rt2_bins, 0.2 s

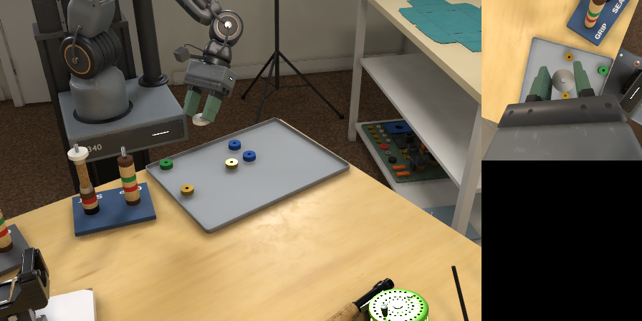R 402 173 188, 39 -51 -77, -80 -60 0, 39. Base. Camera 1396 -92 729, -79 28 -55, 36 93 -4

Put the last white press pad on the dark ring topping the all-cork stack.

0 132 92 135 128 128 128 164 128 128 128
